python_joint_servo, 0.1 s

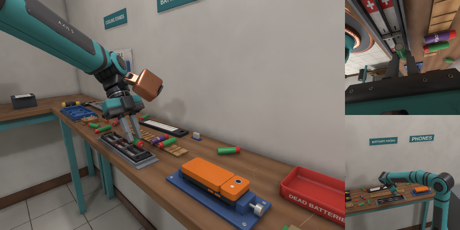R joints -41 0 115 -26 83 128, 507 259 53, 9 -50 -86, 98 18 0, 17. Camera 343 -256 271, 48 83 -28, 86 -51 -4
arm.servo_j([-0.719, -0.001, 2.002, -0.461, 1.447, 2.236])
arm.gripper.move(0.017)

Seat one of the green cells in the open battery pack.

arm.servo_j([-0.739, 0.022, 2.019, -0.509, 1.462, 2.278])
arm.gripper.move(0.000)
